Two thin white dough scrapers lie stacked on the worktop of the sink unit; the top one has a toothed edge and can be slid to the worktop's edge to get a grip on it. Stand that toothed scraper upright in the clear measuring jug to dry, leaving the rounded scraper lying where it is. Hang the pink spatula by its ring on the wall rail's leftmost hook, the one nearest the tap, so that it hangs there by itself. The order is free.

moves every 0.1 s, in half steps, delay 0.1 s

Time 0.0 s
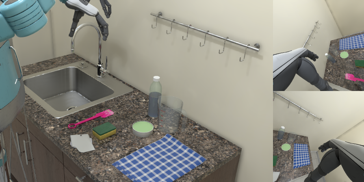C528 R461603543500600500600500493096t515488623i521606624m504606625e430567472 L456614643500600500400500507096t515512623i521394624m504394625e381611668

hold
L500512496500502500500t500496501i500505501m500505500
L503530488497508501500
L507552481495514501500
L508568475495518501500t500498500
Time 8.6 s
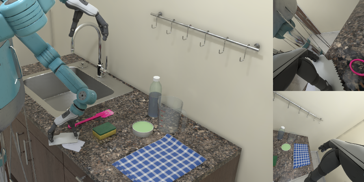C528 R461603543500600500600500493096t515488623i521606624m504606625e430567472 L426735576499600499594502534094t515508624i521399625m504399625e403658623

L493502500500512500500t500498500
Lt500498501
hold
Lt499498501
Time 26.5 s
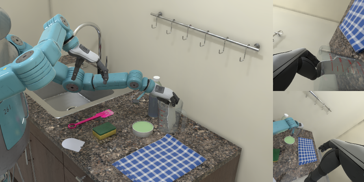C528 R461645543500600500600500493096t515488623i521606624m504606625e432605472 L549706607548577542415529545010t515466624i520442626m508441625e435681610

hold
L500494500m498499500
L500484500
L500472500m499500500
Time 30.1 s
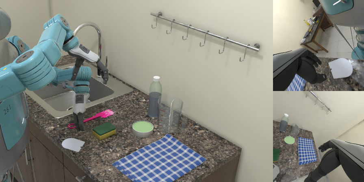C528 R461645543500600500600500493096t515488623i521606624m504606625e432605472 L443717567506600500502500600035t515478625i521428626m504428625e399694641

L461562491500510512500
L486562496
L498550499
L500534500
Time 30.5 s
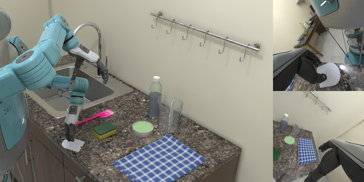C528 R461645543500600500600500493096t515488623i521606624m504606625e432605472 L437728566500600500507500600035t515478625i521428626m504428625e395696641

L500518500
hold
L502500501
hold
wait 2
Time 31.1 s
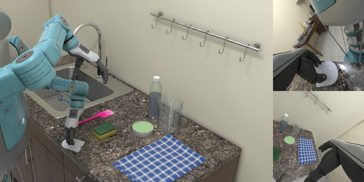C528 R461645543500600500600500493096t515488623i521606624m504606625e432605472 L437731566500600500507500600035t515478625i521428626m504428625e393696640

hold
L500504500
L500508500
L500512500
L500512500
L500512500
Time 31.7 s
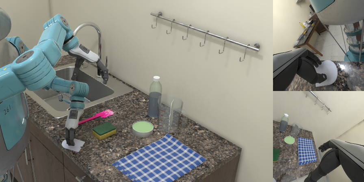C528 R461645543500600500600500493096t515488623i521606624m504606625e432605472 L437733566500600500507500600035t515478625i521428626m504428625e393697640

L500512500
L500512500
L500510500
L500500500
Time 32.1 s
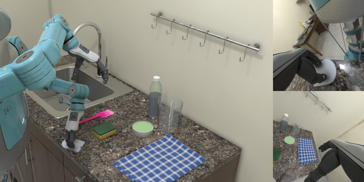C528 R461645543500600500600500493096t515488623i521606624m504606625e432605472 L437735566500600500507500600035t515478625i521428626m504428625e392697640

hold
hold
hold
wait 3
L502500501500496500500
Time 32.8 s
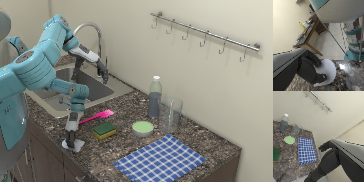C528 R461645543500600500600500493096t515488623i521606624m504606625e432605472 L437735566500600500507500600036t515479625i521428626m504428625e392697640

L508502502500490500500
L516502505500482500500
L519502507502478501500
L523502509500474500500
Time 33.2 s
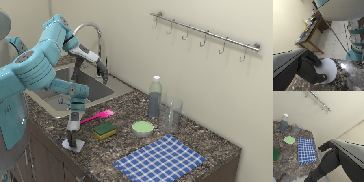C528 R461645543500600500600500493096t515488623i521606624m504606625e432605472 L439735567500600500498500600035t515478625i521428626m504428625e391697640

L525504508500470500500
L524504510500468500500
L523502509500472500500i499500500
L521502508500478500500
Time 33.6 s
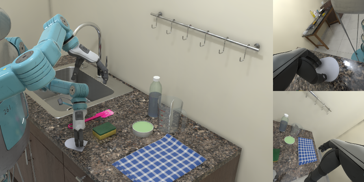C528 R461645543500600500600500493096t515488623i521606624m504606625e432605472 L444735569500600500477500597035t515478625i521428626m504428625e389698640

L518504506500482500500
L510504503500488500500t499501500
L503504502500494500500i500499500
hold
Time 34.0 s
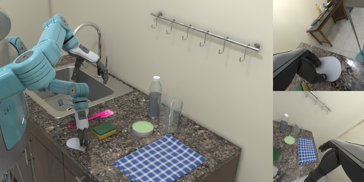C528 R461645543500600500600500493096t515488623i521606624m504606625e432605472 L447735570500600500466500594035t515478624i521428625m504428625e388699639

hold
hold
L502504501500496500500
L502502504500492500500i501499500
L506502506501486498500
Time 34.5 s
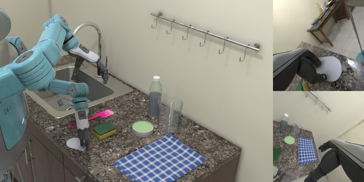C528 R461645543500600500600500493096t515488623i521606624m504606625e432605472 L447735570500600500463500593036t515479624i521427625m504428625e388699639

L508504507501480498500
L508504507500476500500
L508504510500474500500
L510504511500474500500i500501500
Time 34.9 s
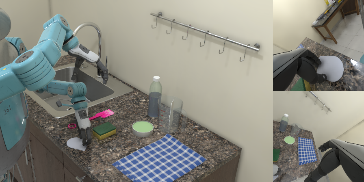C528 R461645543500600500600500493096t515488623i521606624m504606625e432605472 L449735571500600500451500587036t515479624i522427625m504428625e386700639

L510502511500476500500
L507504509500480500500i499501500
L506504506500482500500t499501499
L504502505500488500500t500500499
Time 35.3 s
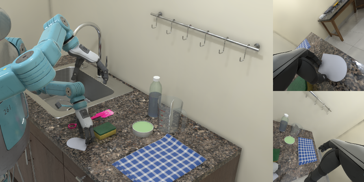C528 R461645543500600500600500493096t515488623i521606624m504606625e432605472 L451735573500600499436500577036t515479624i521428625m504428625e382701637

Lt501500500
hold
Lt500500501i500499500
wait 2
L498482499
